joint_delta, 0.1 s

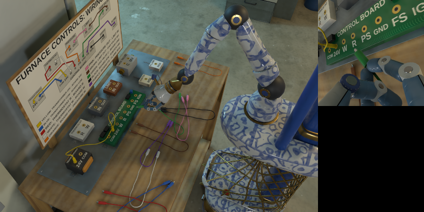R joints 18 37 38 125 4 -19 145, 571 190 917, 61 40 -69, -55 -41 -73, 13, tips 0 28 103, 8 -2 142, -7 -3 141. Torso joints 538. Base. Camera 127 1029 2071, 26 -58 -77, -91 -41 1

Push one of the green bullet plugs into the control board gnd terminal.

R485479486500496509479501t500500499i485499491m514500492
